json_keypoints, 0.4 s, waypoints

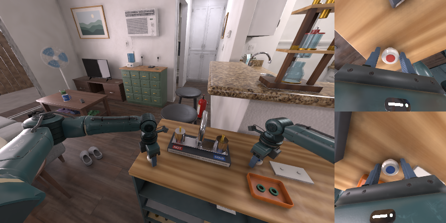R 573 -253 20, 0 1 -100, 71 -70 0, 55. L 436 213 20, 0 0 -100, -70 -71 0, 54. Base. Camera 115 28 497, 81 27 -51, 32 -95 0
{"right": {"points": [572.3, -254.1, 139.7, 546.1, -226.6, 19.9, 599.6, -279.0, 19.6]}, "left": {"points": [436.6, 213.4, 139.8, 410.3, 186.7, 20.0, 462.2, 239.4, 19.7]}, "base": [0.0, 0.0, 0.000]}

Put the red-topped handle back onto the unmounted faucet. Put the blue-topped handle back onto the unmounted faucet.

{"right": {"points": [572.2, -254.0, 140.2, 554.9, -235.1, 20.3, 590.7, -270.3, 20.1]}, "left": {"points": [436.6, 213.4, 140.8, 418.7, 195.2, 20.9, 453.9, 230.9, 20.7]}, "base": [0.1, -0.1, 0.000]}
